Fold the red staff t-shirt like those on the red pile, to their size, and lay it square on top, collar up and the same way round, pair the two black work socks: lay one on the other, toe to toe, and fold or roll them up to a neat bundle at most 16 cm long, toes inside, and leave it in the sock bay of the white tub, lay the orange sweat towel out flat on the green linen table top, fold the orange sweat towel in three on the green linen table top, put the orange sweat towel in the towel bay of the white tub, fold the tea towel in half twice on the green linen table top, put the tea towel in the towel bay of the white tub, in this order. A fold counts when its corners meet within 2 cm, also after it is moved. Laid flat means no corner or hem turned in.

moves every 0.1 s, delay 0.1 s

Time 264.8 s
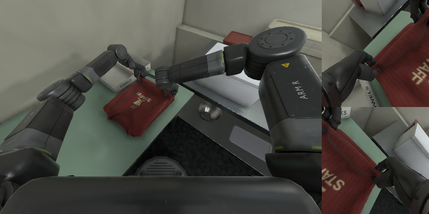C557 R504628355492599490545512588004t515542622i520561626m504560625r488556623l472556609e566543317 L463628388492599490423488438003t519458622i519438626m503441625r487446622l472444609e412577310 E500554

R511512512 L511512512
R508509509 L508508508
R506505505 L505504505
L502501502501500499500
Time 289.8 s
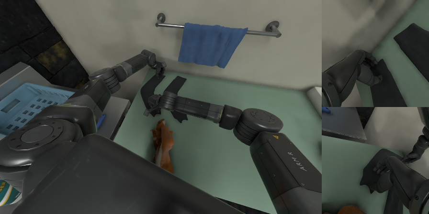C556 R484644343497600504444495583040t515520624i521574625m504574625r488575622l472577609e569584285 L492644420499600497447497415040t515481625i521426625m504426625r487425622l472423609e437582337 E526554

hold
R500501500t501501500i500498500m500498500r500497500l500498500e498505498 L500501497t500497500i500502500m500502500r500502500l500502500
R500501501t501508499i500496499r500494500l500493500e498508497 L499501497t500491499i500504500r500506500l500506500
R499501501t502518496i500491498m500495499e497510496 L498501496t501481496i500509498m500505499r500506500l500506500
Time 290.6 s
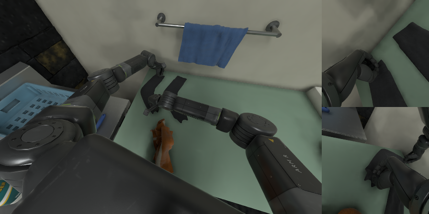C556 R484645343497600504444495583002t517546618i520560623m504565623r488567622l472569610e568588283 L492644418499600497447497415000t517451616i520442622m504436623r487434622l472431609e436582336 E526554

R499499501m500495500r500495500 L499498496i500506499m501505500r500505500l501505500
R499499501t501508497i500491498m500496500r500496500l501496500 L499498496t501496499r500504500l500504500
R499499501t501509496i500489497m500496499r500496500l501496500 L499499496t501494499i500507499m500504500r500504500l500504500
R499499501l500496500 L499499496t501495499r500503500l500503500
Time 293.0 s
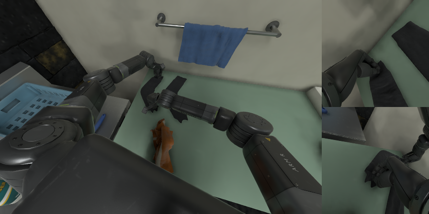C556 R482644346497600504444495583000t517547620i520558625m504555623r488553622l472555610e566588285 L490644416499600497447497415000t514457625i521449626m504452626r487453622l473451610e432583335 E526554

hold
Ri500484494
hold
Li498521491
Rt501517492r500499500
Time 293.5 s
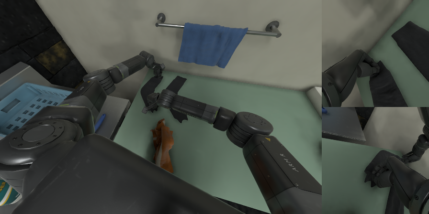C556 R482644346497600504444495583000t517547620i522558625m505555623r488553622l472555610e566588285 L490644416499600497447497415000t515454625i521448626m507453626r487453622l473451610e432583335 E526554

Rm500496498
hold
Rl501499500
hold
Rm500495499
hold
Rt501517491 Lt503472487i496516493m498507495r500499500l499499500
Rt501518491i497483494m500496498r500499500 Lt501487494i497508496m498501498r500495500l499495500
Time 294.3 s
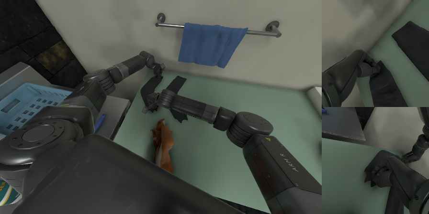C556 R482644346497600504444495583000t518547620i523558625m504553624r488552622l473554610e566588285 L490644416499600497447497415000t516454625i523449626m507453626r487453622l473451610e432583335 E526554

Lt500504499i497498499m499493500r500493500l499493500
Rl500499500 Lt500509500i497493500m500491500r500493500l500492500
Rt502519491m501496498r500499500 Lt501511501i499493501m500492501r500494500
Ri500482493 Li499494500r500496500l501496500
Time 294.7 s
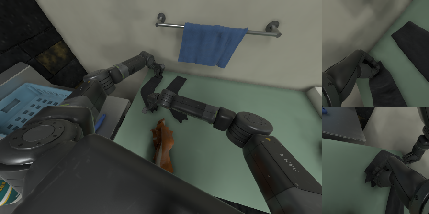C556 R482644346497600504444495583000t516547621i520558626m504553624r488551622l473554610e566588285 L490644416499600497447497415000t514454623i522447625m504449624r487447621l472445610e432583335 E526554

Rm501495498l500499500 Li498495501m500496501
Rt502519490r500499500 Li499495500
L501500500t500504500i499493500m499494500r500497500l500497500
Rt501520490m500494497 L501500501t500504500i500493501m499494501
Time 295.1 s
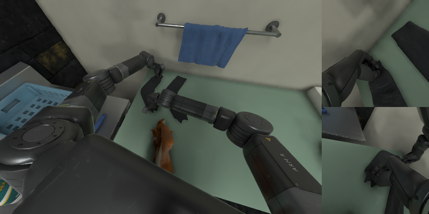C556 R482644346497600504444495583000t518547621i522558626m504553624r488551622l473553610e566588285 L490644416499600497447497415003t515462624i520444625m504444625r487443621l473441610e432583335 E526554

Rl500499500 L502500501t500507500i500491501m499491501r500496500l500496500
L502499501t500507500
Ri498481492r500499500 L502500501t500508500i500490501m500491501r500496500l500496500
L502500502t500507500m500493501
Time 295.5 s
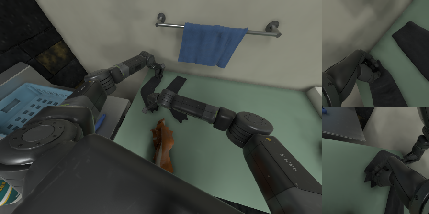C556 R482644346497600504444495583000t518548621i522558626m504553624r488550622l473552610e566588285 L490644417499600497448497415015t515468624i520438624m503438624r487439621l473437610e433583336 E526554

L502500502t500504500i500491501m500492501r500495500l500496500
Ri495482493 L502500502t500500501i501493501r500497500
L502500501t500501500i501491501m501492501r500496500l500496500
L503500501t500501500r500497500
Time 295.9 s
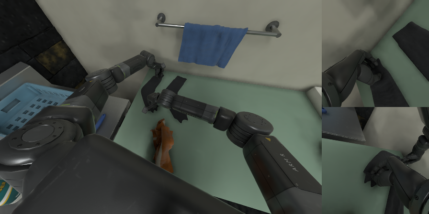C556 R482644346497600504444495583000t518548622i524557626m504552624r488549622l473551610e566588285 L491644418499600497447497415027t515474624i520431625m504431625r487434621l473432610e434582336 E526554

Ri498482492 L503501501t500504500i500492501m501493501r500496500l500495500
L503501502m500495501r500497500
Lt500505500i500492500m500494501r500496500l500496500
L502501502r500497500
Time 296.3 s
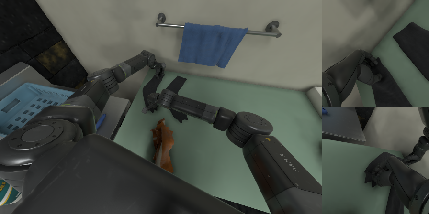C556 R482644346497600504444495583000t517548622i521557626m504552624r488549622l473551610e566588285 L492644419499600497448497415033t515475624i521427625m505426625r487430621l473428610e436582336 E526554

L502501502t500504500i501491500m500493501r500496500l500496500
L502501502t500503500r500497500
L502501501501500500500i500495500
L502501500503500499500i500498500m499496500
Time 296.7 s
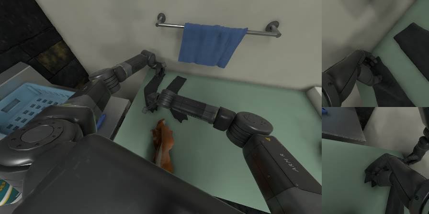C556 R482644346497600504444495583000t517548621i521557626m504552624r488549622l473551610e566588285 L492644420499600497448497415042t515480624i521421625m505423625r487426622l473424610e437582337 E526554

L501501499504500499500t501496500i499500500m499499500r500502500l500502500
L500501498505500498500t501490499i500505500m500502500
L500500498504500498500t501483497i500509500m500505500
Lt502481496i500509499m500506499
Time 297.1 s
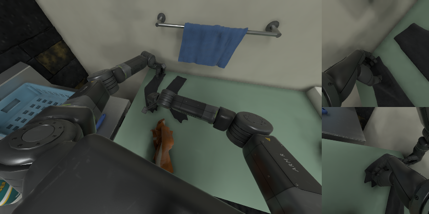C556 R482644346497600504444495583000t517548621i521557626m504552624r488549622l473551610e566588285 L492644420501600502448502415043t515479624i521421625m504422625r487426622l472424610e435583336 E526554

Lt501488497m500505499r500502500l500502500
Lt500498500i500503500r500504500l500504500
Lt499504502i500501501m500502501r500505500l500505500
Lt499506502i500499501
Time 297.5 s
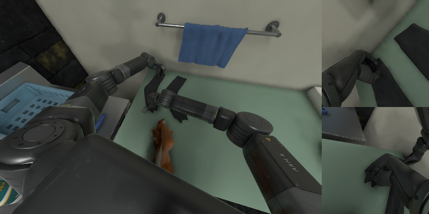C556 R482644346497600504444495583000t517548621i521557626m504552624r488549622l473551610e566588285 L492644420502600503448504415020t516463621i521429624m504428624r487429622l472427610e434584335 E526554

Li500499500r500503500l500503500
Lm500502500r500502500
Lt500503501m500501500
Lt500503501
L500500498t500505501m500499500r500499500l500499500
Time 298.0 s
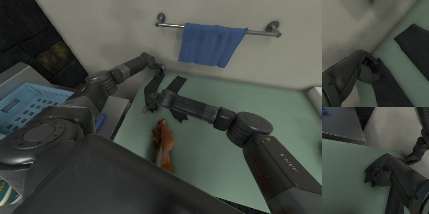C556 R482644346497600504444495583000t517548621i521557626m504552624r488549622l473551610e566588285 L492644420502600504448504415023t516468623i521429625m504430625r487433622l472431610e433584335 E526554

L499500497t500507501r500497500l500497500
L498500496t500508501i500501500r500496500l500496500
L498500496t500505501m500502500r500499500l500499500
L498500496t500500501m500501500r500503500l500503500
L499500496t500492499i500503500m500502500
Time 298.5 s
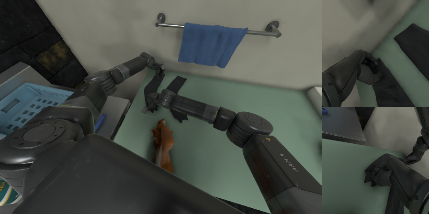C556 R482644346497600504444495583000t517548621i521557626m504552624r488549622l473551610e566588285 L492644419502600504448504415027t515472623i521429625m504429625r487430622l472428610e432584335 E526554

L499500496t501482495i500509498m500504499
L499500496t502475490i500514496m500508497r500502500l500502499
L499500496t502479492i499512497m500507498r500502500l500503499
Li499508498m500506499r500503500l500503500
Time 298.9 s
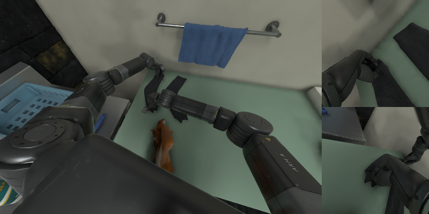C556 R482644346497600504444495583000t517548621i521557626m504552624r488549622l473551610e566588285 L491644418502600503448504415003t516455619i521438623m504435624r487434622l472432609e431584335 E526554

L499498497m500504500r500503500l500503500
L499498497t502490495i500510497m500504499r500504500l500503500
L498499496t502489495i500511497m500504499l500503500
L499499496m500504499r500503500l500503500
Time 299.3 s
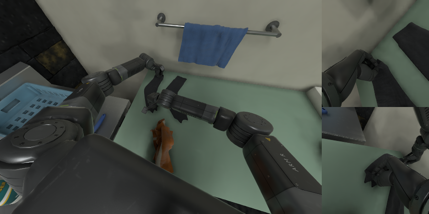C556 R482644346497600504444495583000t517548621i521557626m504552624r488549622l473551610e566588285 L491644417502600503448504415000t516452619i520438624m504439623r487438622l472436609e430584334 E526554

L499499496t502488495i500512497
Lm501504499r500502500
Lt502487494i499513496m501505499l500502500
L500499498t501486493i499514495r500502500
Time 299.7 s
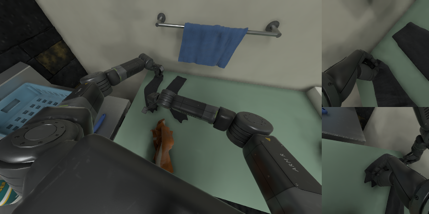C556 R482644346497600504444495583000t517548621i521557626m504552624r488549622l473551610e566588285 L490644416502600504448504415000t517451619i521438625m504441623r487441622l472439609e428584334 E526554

hold
Lm500505498l501501500
Lt502485493r500501500
hold
Li499515495m500505498l500501500
Lr500501500
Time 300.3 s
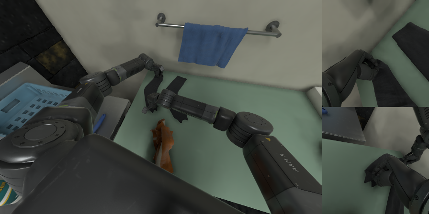C556 R482644346497600504444495583000t517548621i521557626m504552624r488549622l473551610e566588285 L490644416502600503448504415000t517451620i521438625m504442624r487443622l473441609e428584334 E526554

Lm500506498
L500500499t502485492l500501500
Lt502484492i499516495
hold
Lr500501500
Lm501506498l500501500
R502498499 L500497498501500499500t502483491i500516494
R502494500 L499494496503500498500
R502487500 L499487494506500497500r500501500
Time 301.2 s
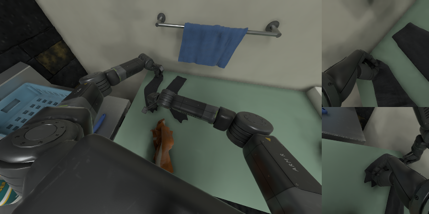C556 R482644346497600504444495583000t517548621i521557626m504552624r488549622l473551610e566588285 L490644416503600504448505415000t517452620i521439625m504443624r487445622l472443609e428584334 E526554

R502480500 L500481491508500496500
R503475501 L501475489509500494500
R504474501 L502475488510500493500
R506476501 L504475488510500493500
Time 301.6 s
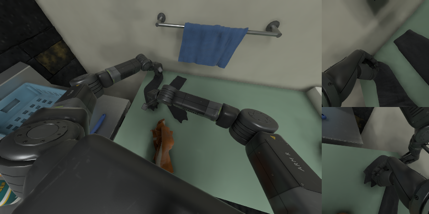C556 R483637346497600504444495583000t517548621i521557626m504552624r488549622l473551610e567585285 L490637413509599515448517416000t517452620i522439625m504444624r487446622l472443609e420584331 E526554

R507477500 L506477489510500494500
R511478499 L509477489509500495500
R515479499e513486500 L511479489509500495500e491501495
R518481498 L514480489508501495500
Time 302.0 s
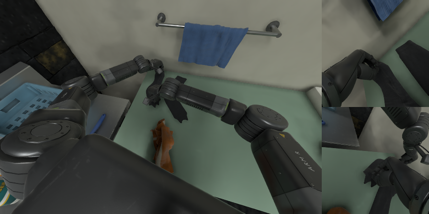C556 R486628347497600504444495583000t517548621i521557626m504552624r488549622l473551610e570581286 L493628410516595527450532419000t517451620i522439625m504444624r487446622l472443609e413585327 E526554

R518484497 L514484490507500495500
R514488497 L512488493505500496500
R510492497 L509492495503500498500
L504495497502500499500
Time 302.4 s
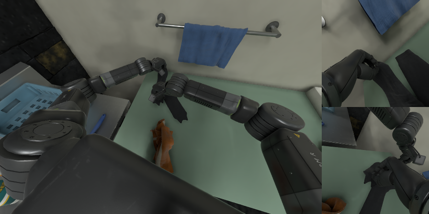C556 R492623346497600504444495583000t517548621i521557626m504552624r488549622l473551610e576577286 L498623408522591535452541422000t517451620i522439626m504444624r487446622l472443609e411587326 E526554

R502498499
hold
hold
hold
hold
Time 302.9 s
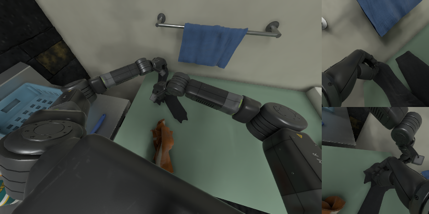C556 R493623346497600504444495583000t517548621i521557626m504552624r488549622l473551610e577577285 L498623407522591536453542423000t517451620i522439626m504444624r487446622l472443609e411587326 E526554

hold
hold
L500499499
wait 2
R504499497 L504499497
R508498495 L507499495
R515499492 L514499491501500500500
R521499490 L519498488
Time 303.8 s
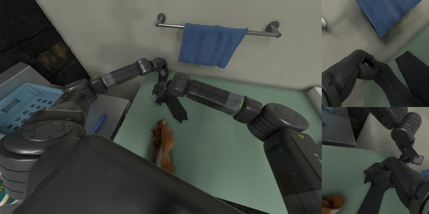C556 R494623346497600504444495583000t517548621i521557626m504552624r488549622l473551610e579577285 L499623407522591536453542423000t517451620i522439626m504444624r487446622l472443609e412588326 E526554

R525499489 L523499487502500499500
R526498489 L523498488
R523499490 L522500489502500499500i498517494
R521499491 L520500490
